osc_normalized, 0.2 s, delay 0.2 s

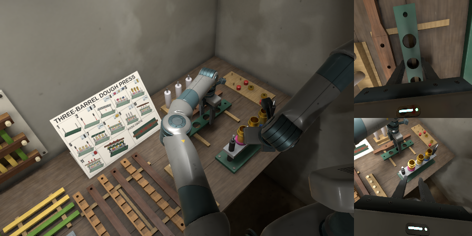R 410 -19 281, 53 -19 -82, -32 -95 0, 39. L 762 19 22, 0 0 -100, -90 -43 0, 54. Base. Camera -39 345 997, 65 -14 -75, -28 -96 -6

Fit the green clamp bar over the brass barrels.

[0.000, 0.000, 0.000, 0.000, 0.000, 0.000, 0.39, -0.118, -0.090, 0.263, 0.000, 0.000, 0.000, 0.32, 0.000, 0.000, 0.000]
